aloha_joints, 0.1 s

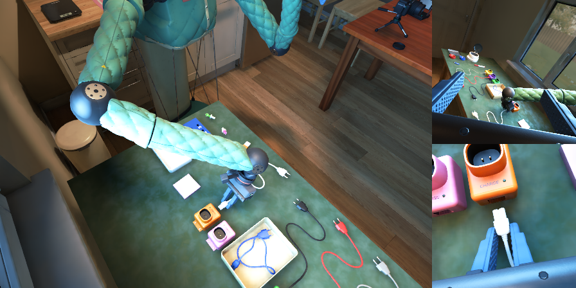R joints 83 54 -108 92 -114 90 146, 768 -497 21, -10 -49 -87, -98 20 0, 19. L joints 33 19 -10 143 -129 74 23, 614 76 505, 65 -76 -7, -73 -64 24, 110. Torso joints 674. Camera 999 -830 914, -39 45 -80, 75 66 1
[0.582, 0.334, -0.180, 2.498, -2.247, 1.289, 0.405, 1.00, 1.441, 0.944, -1.893, 1.614, -1.991, 1.572, 2.549, 0.17, 0.674]

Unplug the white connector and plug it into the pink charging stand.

[0.583, 0.332, -0.182, 2.499, -2.249, 1.290, 0.406, 1.00, 1.441, 0.947, -1.894, 1.614, -1.992, 1.571, 2.547, 0.08, 0.674]
